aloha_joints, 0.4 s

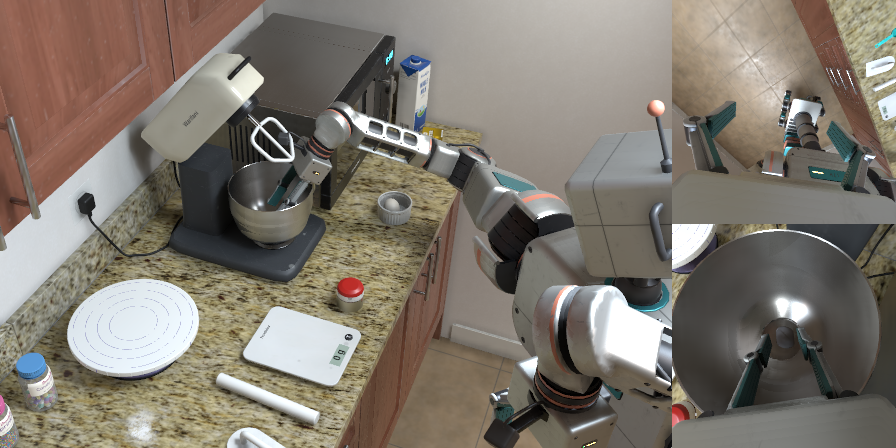R joints 131 117 -107 95 -128 93 137, 375 -801 1033, 54 -10 -83, -12 -99 5, 46. L joints 159 26 -129 68 -99 151 149, 450 289 1444, 0 0 -100, 0 -100 0, 144. Torso joints 322. Camera 876 674 2262, -31 -70 -64, -92 40 2
[2.782, 0.461, -2.247, 1.186, -1.731, 2.644, 2.595, 1.00, 2.284, 2.046, -1.868, 1.662, -2.233, 1.625, 2.383, 0.32, 0.322]

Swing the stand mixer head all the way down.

[2.783, 0.462, -2.247, 1.187, -1.731, 2.644, 2.595, 1.00, 2.291, 2.100, -1.789, 1.734, -2.240, 1.640, 2.438, 0.32, 0.322]
